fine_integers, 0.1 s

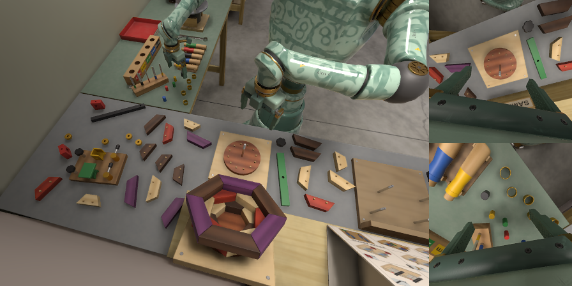R 464 -407 82, 0 0 -100, -4 100 0, 110. L 501 129 255, 0 -1 -100, -5 100 -1, 110. Base. Camera 882 345 790, -33 -38 -87, -74 67 -1
46376,-40669,8197,680,-31391,-2,11000,50090,12949,25476,785,-31380,145,11000,0,0,0

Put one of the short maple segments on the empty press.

46343,-40726,8198,677,-31399,-5,11000,49867,13555,23628,778,-31419,142,11000,-3,-2,0
